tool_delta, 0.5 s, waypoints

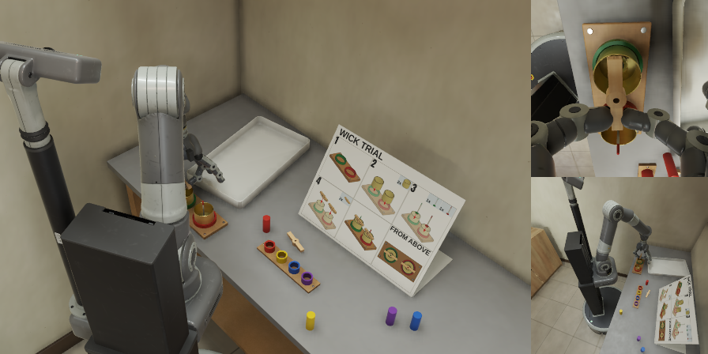R -219 1245 1310, 10 99 -12, 79 0 61, 7, tips 0 -19 157, 30 98 175, 0 11 160, -30 95 176. Base. Camera 1339, 0 68 74, 100 -1 0

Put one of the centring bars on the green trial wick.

R504500520500500500493t500505498i500500500m500491496r500500500 B500500500
